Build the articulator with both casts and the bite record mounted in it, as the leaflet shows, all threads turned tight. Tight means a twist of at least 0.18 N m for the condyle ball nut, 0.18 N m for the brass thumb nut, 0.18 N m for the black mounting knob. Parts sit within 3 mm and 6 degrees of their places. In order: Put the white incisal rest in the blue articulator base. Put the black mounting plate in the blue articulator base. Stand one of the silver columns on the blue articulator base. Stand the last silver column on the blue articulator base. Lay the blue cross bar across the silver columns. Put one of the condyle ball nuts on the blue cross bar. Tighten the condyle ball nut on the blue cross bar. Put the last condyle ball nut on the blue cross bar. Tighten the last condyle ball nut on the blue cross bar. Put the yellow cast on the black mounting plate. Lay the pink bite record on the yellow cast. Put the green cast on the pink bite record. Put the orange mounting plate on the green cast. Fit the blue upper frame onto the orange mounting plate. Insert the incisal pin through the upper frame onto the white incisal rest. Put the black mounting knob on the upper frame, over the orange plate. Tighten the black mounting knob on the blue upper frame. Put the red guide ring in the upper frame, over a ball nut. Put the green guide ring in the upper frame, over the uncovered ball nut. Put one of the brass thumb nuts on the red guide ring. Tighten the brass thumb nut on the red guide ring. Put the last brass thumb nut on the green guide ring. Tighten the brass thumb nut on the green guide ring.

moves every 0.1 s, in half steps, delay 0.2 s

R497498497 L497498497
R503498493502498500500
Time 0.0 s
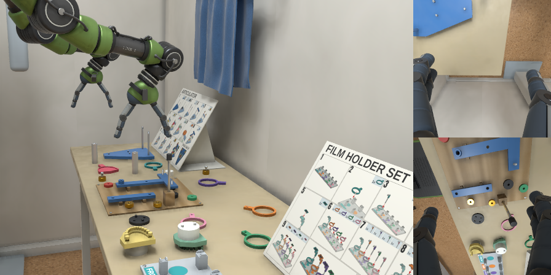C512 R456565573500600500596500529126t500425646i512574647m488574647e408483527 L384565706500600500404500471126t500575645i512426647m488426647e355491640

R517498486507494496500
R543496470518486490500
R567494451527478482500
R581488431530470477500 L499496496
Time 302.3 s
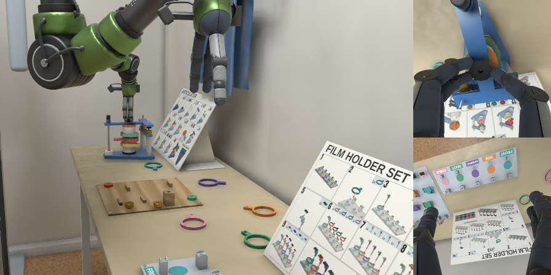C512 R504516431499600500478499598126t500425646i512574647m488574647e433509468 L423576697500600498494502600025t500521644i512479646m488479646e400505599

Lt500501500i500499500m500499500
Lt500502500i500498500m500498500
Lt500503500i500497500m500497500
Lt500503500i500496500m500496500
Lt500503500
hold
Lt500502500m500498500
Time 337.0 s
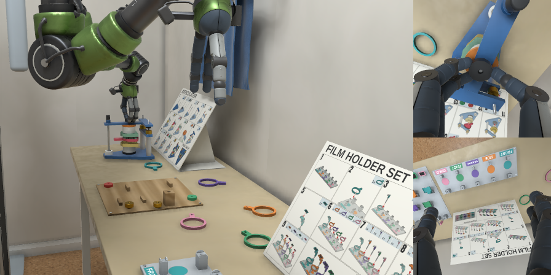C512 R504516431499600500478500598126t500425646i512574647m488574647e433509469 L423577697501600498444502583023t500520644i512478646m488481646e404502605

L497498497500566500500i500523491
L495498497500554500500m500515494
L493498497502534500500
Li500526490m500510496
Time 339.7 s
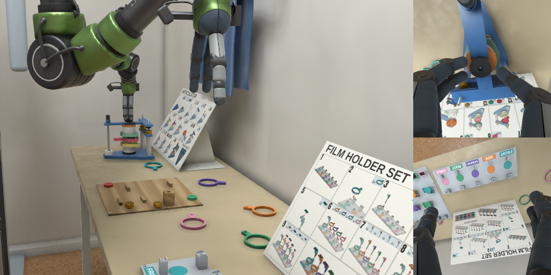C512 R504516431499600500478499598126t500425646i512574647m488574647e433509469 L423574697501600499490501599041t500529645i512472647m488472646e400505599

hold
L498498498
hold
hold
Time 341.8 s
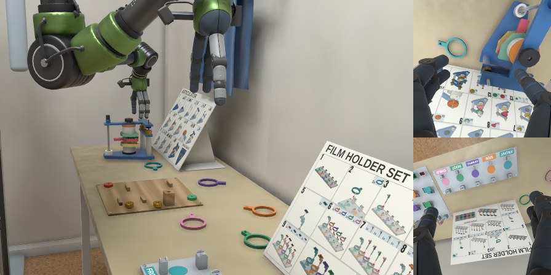C512 R504516431499600500478500598126t500425646i512574647m488574647e433509469 L437568678500600499448501586090t500554646i512447647m488447647e402507590

L549508387498436500500t500488489i500513488m500513488
L545516386498434500500t500487485i500512486m500512486
L539524385498434500500t500490490i500507492m500508492
L531536385499432496500t500495498i500502499m500502499
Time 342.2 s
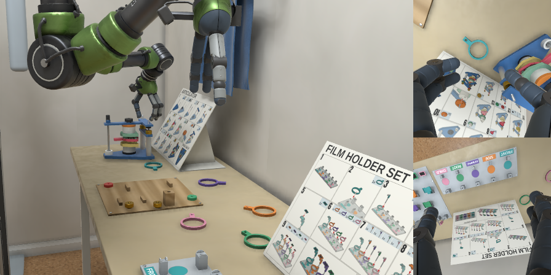C512 R504516431499600500478500598126t500425646i512574647m488574647e433509469 L447569659500600500419500559057t500539638i512464638m488464638e403507585

L523548387503432493500t500499498i500501498m500501498
L515560390504430489500t500497499i500502499m500502499
L513570397503432487500t500490495i500507497m500507497
L507578400500432490500t500500499i500500499m500501499
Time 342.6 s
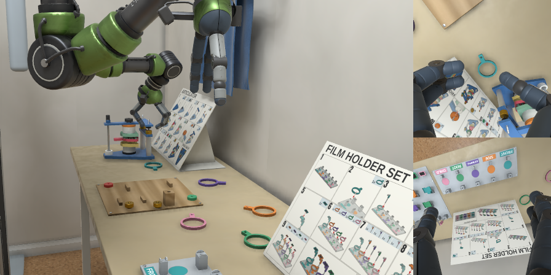C512 R505516431499600500478499598126t500425646i512574647m488574647e433509469 L453576638502600503402501521045t500531631i512469632m488469632e402508581

L504582405495432495500t500502499i500500499
L501582410490434500500t500504501i500498500
L498578416487438505500
L497566431489446504500
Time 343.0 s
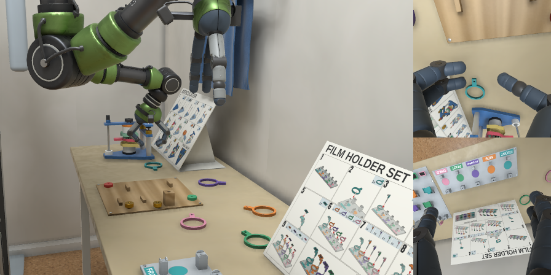C512 R504516430499600500478499598126t500425646i512574647m488574647e433509469 L455590621504600506402506479041t500529629i512471630m488472631e399508577

L496552446491458504500
L497530468494474501500
hold
hold
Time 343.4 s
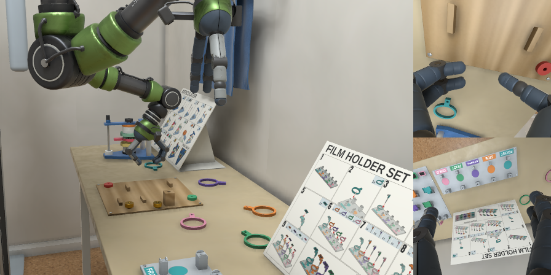C512 R505516431499600500478499598126t500425646i512574647m488574647e433509468 L454601609500600501413500450042t500530630i512471631m488471631e402508578

L498500498
hold
hold
hold
L500500500
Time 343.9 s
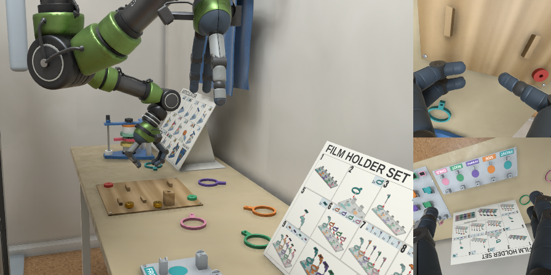C512 R504516431499600500478499598126t500425646i512574647m488574647e433509469 L454602608500600500415500447042t500530630i512471631m488471631e402508579

L500502502
hold
hold
hold
B499500500
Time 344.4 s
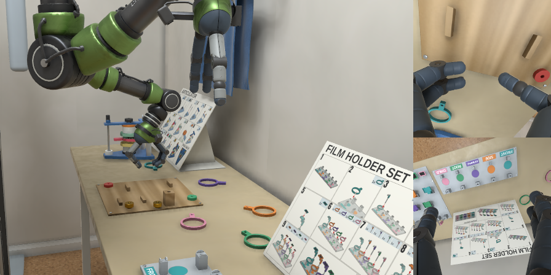C512 R504516431499600500478499598126t500425646i512574647m488574647e433509469 L454602608500600500415500447042t500530630i512471631m488471631e403508579

B491500500
B476500501
B461499501
B451499502
B447499502
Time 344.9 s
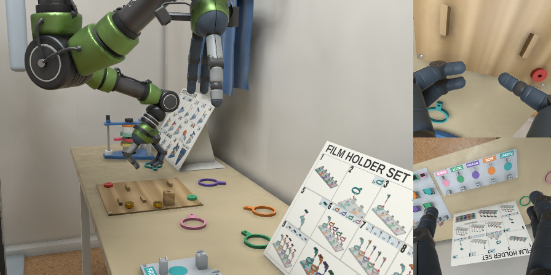C512 R502516430499600500478500598126t500425646i512574647m488574647e429509467 L451603607499600500415499447042t500530630i512471631m488471631e398508577

B451499501
B461499501
B477500501
hold
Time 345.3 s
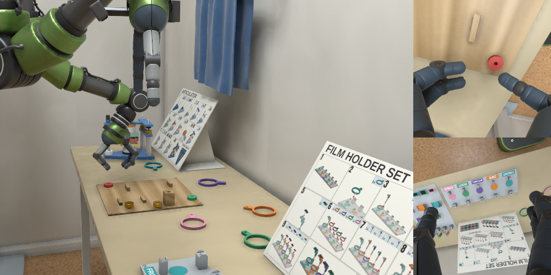C512 R478515421500600501478499597126t500425646i512574647m488574647e408509459 L428602598501600500415501447042t500530630i512471631m488471631e377508569

hold
hold
hold
hold
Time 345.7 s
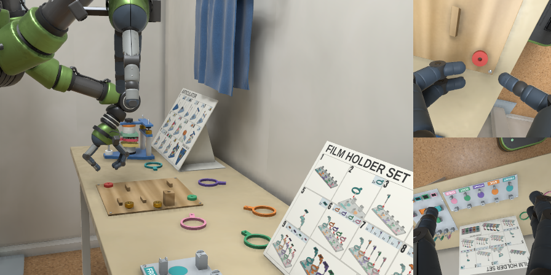C512 R475516419499600500477499597126t500425646i512574647m488574647e404509457 L424602597500600500415500447042t500530630i512471631m488471631e373508567

hold
hold
hold
hold
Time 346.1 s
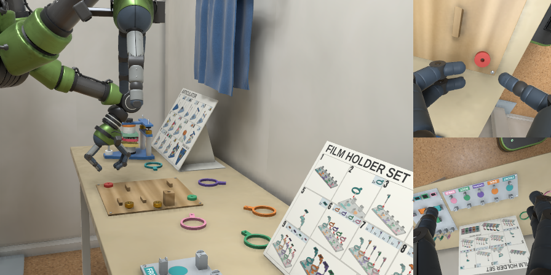C512 R475516419499600501478499597126t500425646i512574647m488574647e403509457 L424602597500600500415500447042t500530630i512471631m488471631e372508567

L502500502
hold
hold
L496518499
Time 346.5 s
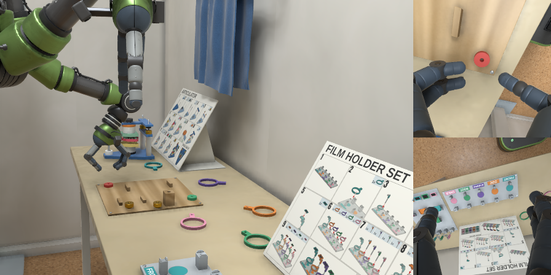C512 R476516420499600500477499597126t500425646i512574647m488574647e404509457 L424602597500600500415500447042t500530630i512471631m488471631e372508567

L496540499
L498560500500502500500
L498564500
L498556500
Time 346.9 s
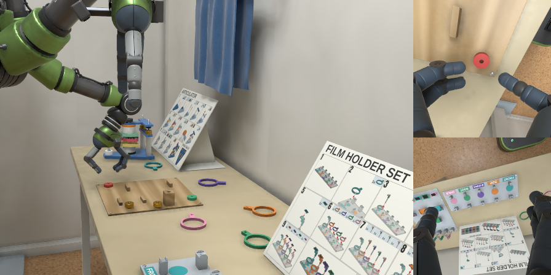C512 R475516419499600501478499597126t500425646i512574647m488574647e403509457 L424605597500600500415500447042t500530630i512471631m488471631e374508568

L498540500
L498520500
L498508498
hold
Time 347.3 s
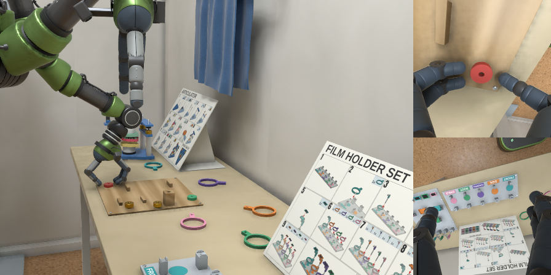C512 R476516420499600500477499597126t500425646i512574647m488574647e404509457 L424616597500600500415500448042t500530630i512471631m488471631e381506572

Lt500501501
Lt500502501
Lt500497501i500504500m500504500
Lt500496501i500505500m500505500
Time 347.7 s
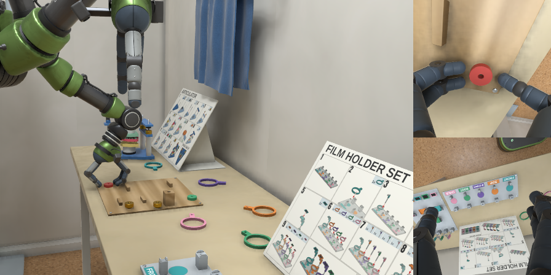C512 R475516419499600501478499597126t500425646i512574647m488574647e404509457 L424616597500600500415500448041t500529629i512471631m488471631e382506573

Li500505500m500505500
Lt500496501i500505500m500505500
Lt500496501i500505500m500505500
Lt500496501i500505500m500505500
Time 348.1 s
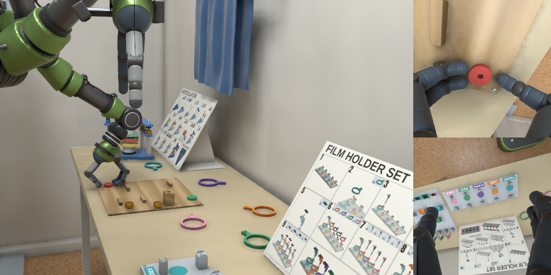C512 R475516419499600500477499597126t500425646i512574647m488574647e404509457 L423616597499600500415499448035t500527629i512475630m488475630e382506573

Lt500496501i500505500m500505500
Lt500496501i500505500m500505500
Lt500498501i500505500m500505500
Lt500499500i500500499m500500499
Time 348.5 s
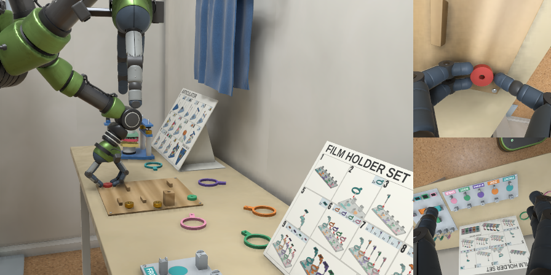C512 R475516419499600501477499597126t500425646i512574647m488574647e404509457 L423616597499600500415499448025t500523629i512481630m488481631e382506573

Lt500497499i500501499m500501499
Lt500496498i500502498m500502498
hold
hold
hold
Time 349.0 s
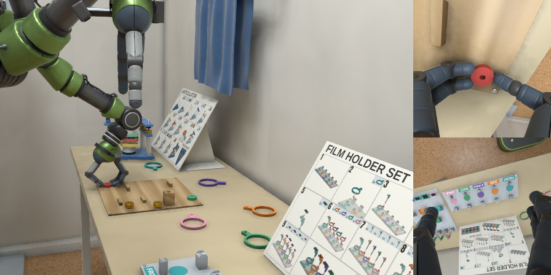C512 R475516419499600501478499597126t500425646i512574647m488574647e404509457 L423616597499600500415499448023t500523628i512482630m488482630e382506573

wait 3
L498488500
L498476502500496498500
L501464514500482500500
L502460528500466500500
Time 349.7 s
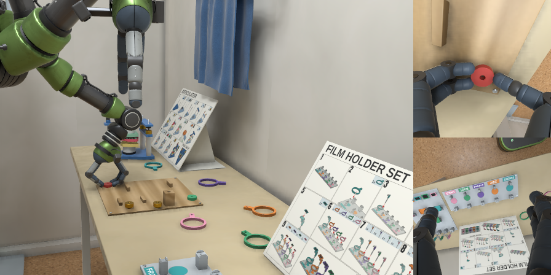C512 R475516419499600500478499597126t500425646i512574647m488574647e404509457 L424616597500600500415500448023t500522628i512482630m488482630e381506572

L504460546500446500500
L505462560500434500500
L506462568500426500500
L505462571500422500500
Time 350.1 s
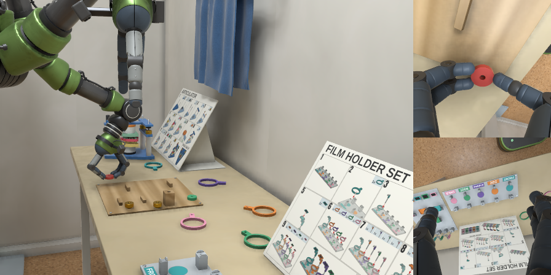C512 R475516419499600500478499597126t500425646i512574647m488574647e404509457 L424610601500600500426500433023t500522628i512482630m488482630e378507572

L501462571500422500500
L499460572502422500500
L498460574502422500500
L498460574500422500500
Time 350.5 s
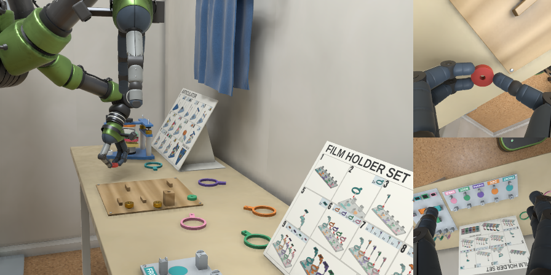C512 R475516420499600500477499597126t500425646i512574647m488574647e404509457 L425603614500600500465500406023t500522628i512482630m488482630e378506577

L496460577500422498500
L494460577500422498500
L492460577502422500500
L490460578500422500500
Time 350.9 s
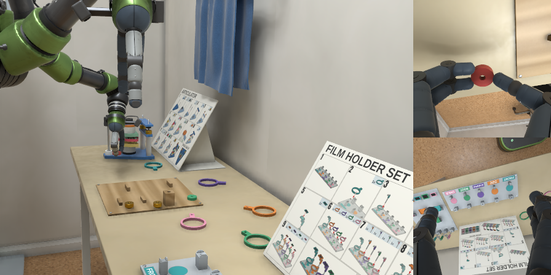C512 R475516419499600500478499597126t500425646i512574647m488574647e404509457 L425596627500600500513500401023t500522628i512482630m488482630e376505581

L488460576500422500500
L486460579500424500500
L484460579502424500500
L482458579502422500500
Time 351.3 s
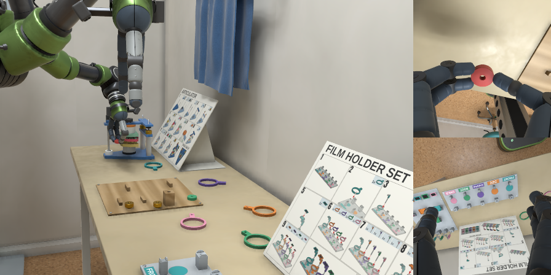C512 R475516420499600500477499597126t500425646i512574647m488574647e404509457 L424589642500600500558500419023t500522628i512482630m488482630e375505585

L480458580502422500500
L478458580500422500500
L476458581500422500500
L474458581502422500500
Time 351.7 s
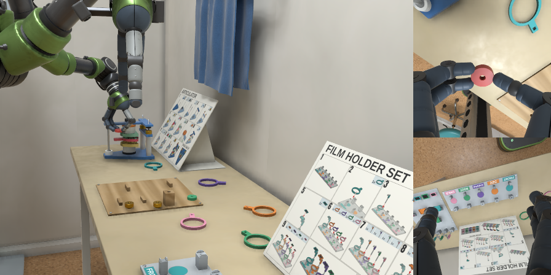C512 R475516420499600500477499597126t500425646i512574647m488574647e404509457 L421582656500600500589500455023t500522628i512482630m488482630e373504587

L472458580502424500500
L471460576502428500500
L473466565502438500500
L479474547502452500500
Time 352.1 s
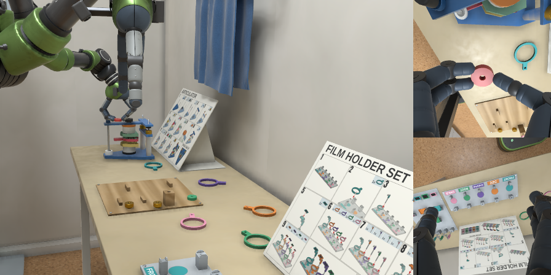C512 R475516420499600500477499597126t500425646i512574647m488574647e404509457 L417575671500600499600500502023t500522628i512482630m488482630e372503591

L485484528502472500500
hold
L496496501500496500500
L500498498
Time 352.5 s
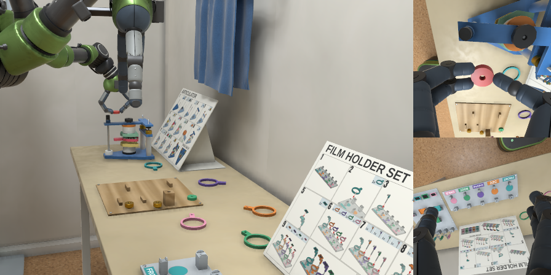C512 R475516420499600500478499597126t500425646i512574647m488574647e404509457 L413570681501600500594500534023t500522628i512482630m488482630e371502593

hold
hold
B507505500
B518513500
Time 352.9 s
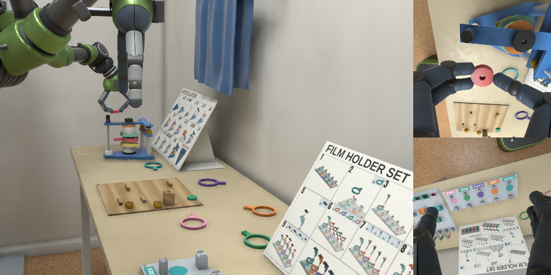C512 R475516420499600500478499597126t500425646i512574647m488574647e404509457 L413569681501600500593500536023t500522628i512482630m488482630e371502593

B530522500
B538529500
B544533500
B545534500
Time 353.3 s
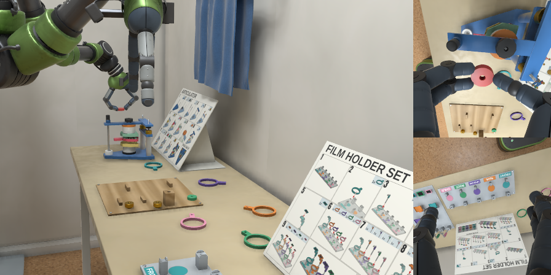C512 R480516427500600501478499597126t500425646i512574647m488574647e408509464 L418568689501600500594499535023t500522628i512482630m488482630e376502601

B542531500
B535525500
B524518500
L493488487502500500500 B512509500
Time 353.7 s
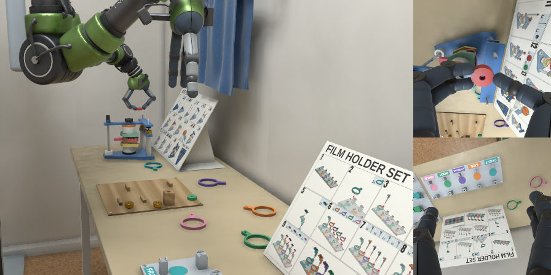C512 R495516451499600500477500597126t500425646i512574647m488574647e421509484 L432571712500600499594500535023t500522628i512482630m488482630e389502621

hold
hold
hold
hold
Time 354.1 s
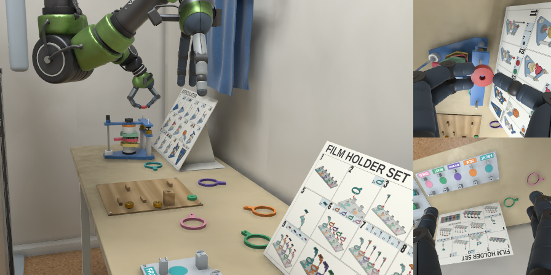C512 R497516454499600500478500597126t500425646i512574647m488574647e425509492 L434569716500600500594500535023t500522628i512482630m488482630e393503627

hold
hold
hold
hold
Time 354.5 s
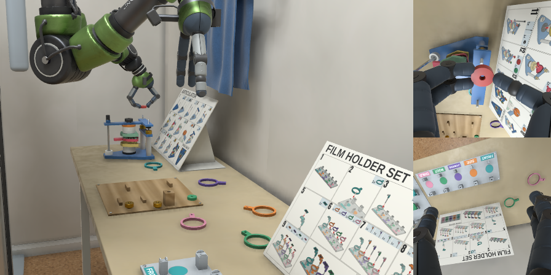C512 R497516454499600500477499597126t500425646i512574647m488574647e425509491 L435569716500600500594500535023t500522628i512482630m488482630e393502628

hold
hold
hold
L500512498
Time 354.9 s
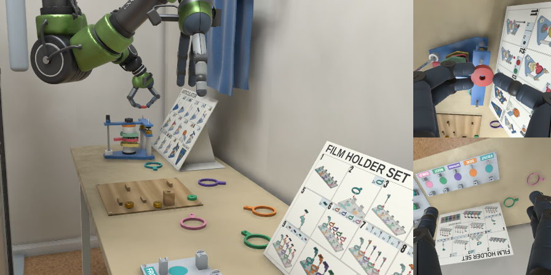C512 R497516454499600500477499597126t500425646i512574647m488574647e425509491 L434569716500600500594500535023t500522628i512482630m488482630e393502628

L498524498
L497532497500500502500
L496530499502500502500
L497522497
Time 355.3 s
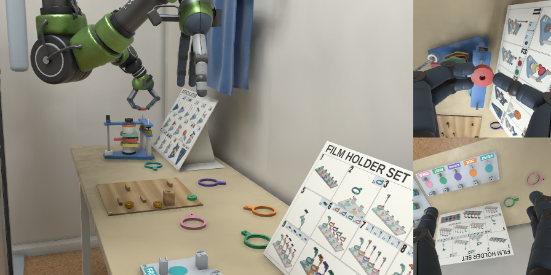C512 R497516454499600500477499597126t500425646i512574647m488574647e425509491 L435572716500600500594500535023t500522628i512482630m488482630e393502628

L497514497
L498508498
L498508498
L500508498
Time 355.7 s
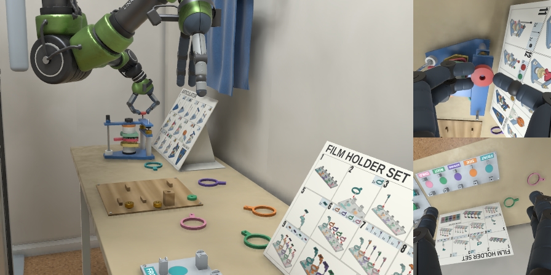C512 R497516454499600500477499597126t500425646i512574647m488574647e425509491 L434576715499600501594500535023t500522628i512482630m488482630e393502628

L500510498
hold
hold
hold
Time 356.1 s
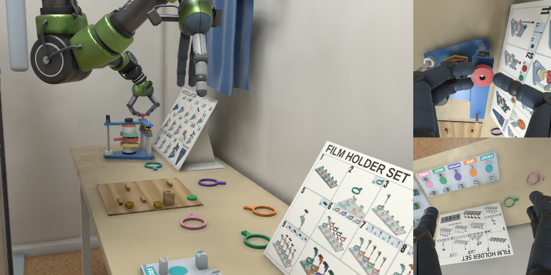C512 R497516454499600500477499597126t500425646i512574647m488574647e425509491 L434578716499600500594500535023t500522628i512482630m488482630e393502629

hold
hold
L497498497
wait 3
L500506498
L500514498
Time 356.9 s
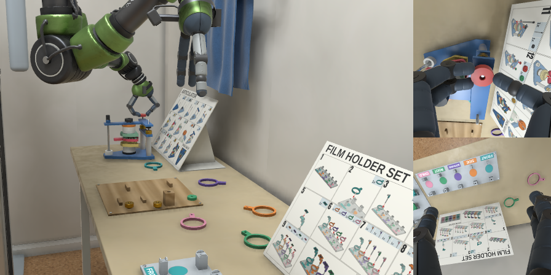C512 R497516454499600500477499597126t500425646i512574647m488574647e425509491 L434578715499600501594500535023t500522628i512482630m488482630e393502628

L500516498
L498514498
hold
hold
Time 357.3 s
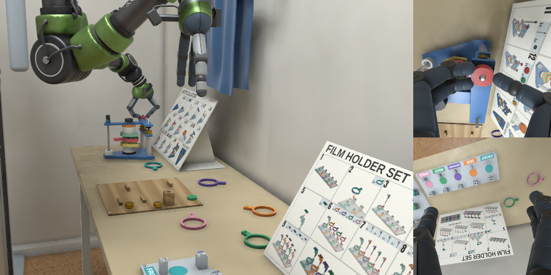C512 R497516454499600500477499597126t500425646i512574647m488574647e425509491 L434581715499600501594500535023t500522628i512482630m488482630e394502629

hold
Lt500498500
L500496498t500499500i500501500m500501500
Lt500501500i500499500m500499500
Lt500502500i500498500m500498500
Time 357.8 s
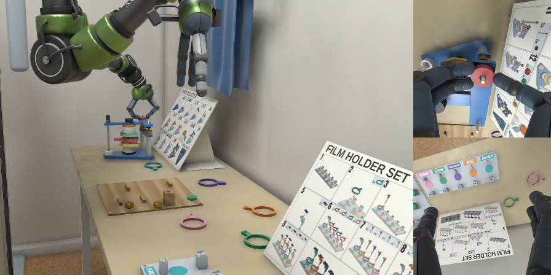C512 R497516454499600500477499597126t500425646i512574647m488574647e425509491 L434581715499600501594500535023t500523628i512482630m488482630e394502629

Lt500503500i500496500m500496500
Lt500504500i500495500m500495500
Lt500505500i500491500m500491500
hold
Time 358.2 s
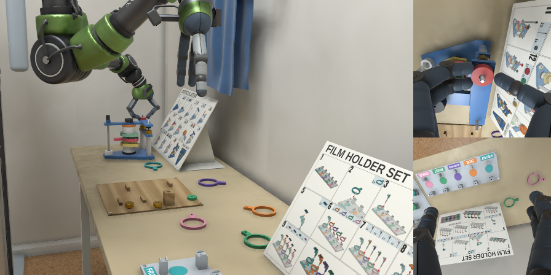C512 R497516454499600500477499597126t500425646i512574647m488574647e425509491 L434581715499600501594500535027t500525629i512480630m488480630e394502629

hold
L500496498
L500478498
L501460494
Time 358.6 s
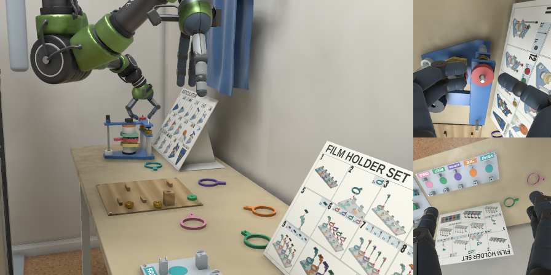C512 R497516454499600500477499597126t500425646i512574647m488574647e425509491 L434581715499600501594500535040t500529629i512472630m488472630e394502629

L508452472500502500500
L519458445500504500500
L532472413500506500500
L543486395500508500500
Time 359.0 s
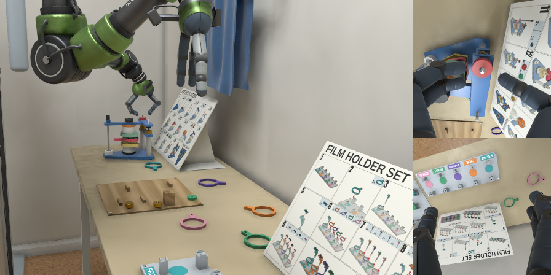C512 R497516454499600500477500597126t500425646i512574647m488574647e425509491 L435576714500600501594500535041t500530629i512472630m488471630e393503627

L548494381500510500500
L550498379500512500500
L548500379498514500500
L548500381498516498500
